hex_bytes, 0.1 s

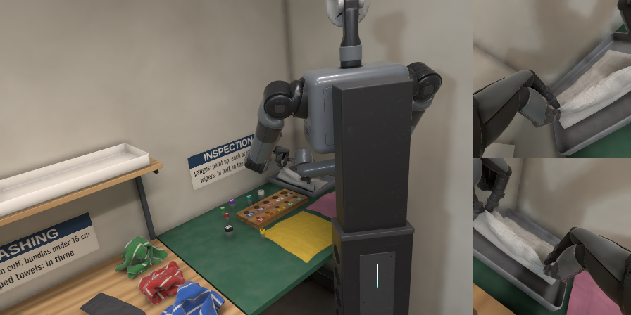R 269 705 1502, -5 96 26, 68 -15 71, 0, tips 17 30 124, 23 44 123, 6 45 63, -14 43 56. L 162 675 1654, 4 98 21, -78 16 -61, 0, tips 17 -27 123, 23 -43 122, 6 -45 63, -14 -43 56. Base. Camera 770, -4 34 94, 99 13 0

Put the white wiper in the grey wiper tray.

7FC83F81B7D080F7F1FFF8008008008008008008008008008008008007FE7A88238377EA7FEFF5800800800800800800800800800800800800800800800
